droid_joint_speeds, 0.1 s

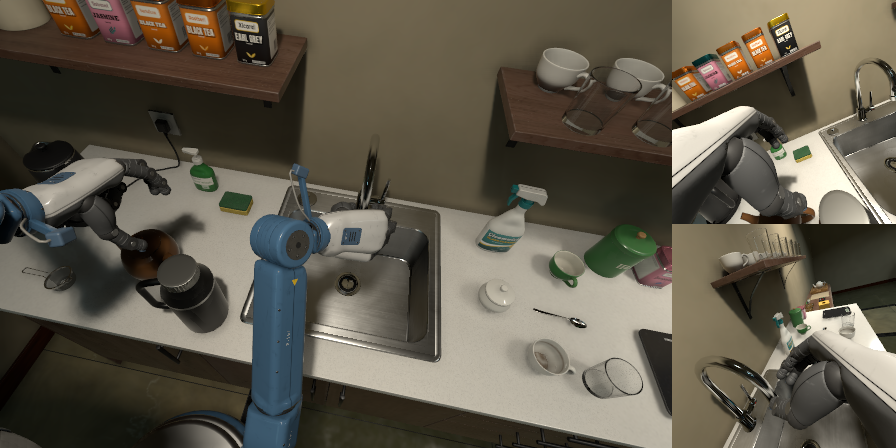R joints 7 14 3 129 -25 -89 99, 696 -452 1186, 79 0 -62, 0 -100 0, 34, tips 21 39 176, 30 95 178, 5 95 178, -17 92 173, -39 94 155. L joints 106 22 -110 142 -140 93 -46, 535 -37 1247, 27 -20 -94, -96 -9 -25, 98, tips 21 -7 177, 33 -126 178, 9 -126 178, -14 -57 94, -30 -55 85. Torso joints 584. Camera 211 -445 1775, 59 6 -81, 18 -98 6

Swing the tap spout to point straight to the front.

[-0.05, 0.04, 0.07, 0.32, 0.07, -0.25, -0.13, 0.61, 0.005, -0.031, -0.010, 0.007, 0.032, -0.005, 0.000, 0.044, 0.000, 0.000, 0.056, 0.000, -0.007, 0.051, 0.000, -0.08, 0.07, -0.04, 0.00, -0.16, 0.38, 0.44, 0.28, 0.000, 0.000, 0.000, 0.000, 0.000, 0.000, 0.000, 0.000, 0.000, 0.000, 0.000, 0.000, 0.000, 0.000, 0.000, -0.002]
